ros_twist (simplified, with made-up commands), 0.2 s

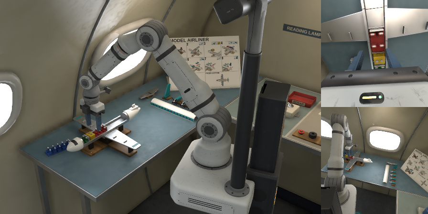R 604 -20 114, 1 0 -100, -95 32 -1, 56. Base. Camera -248 1312 1080, 32 -81 -49, -93 -37 0

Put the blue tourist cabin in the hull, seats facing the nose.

twist: {linear: {x: 0.215, y: 0.125, z: 0.027}, angular: {x: 0.00, y: -0.01, z: -0.31}}
gripper: {position: 0.056}
cmd_vel: {linear: {x: 0.000, y: 0.000}, angular: {z: 0.00}}
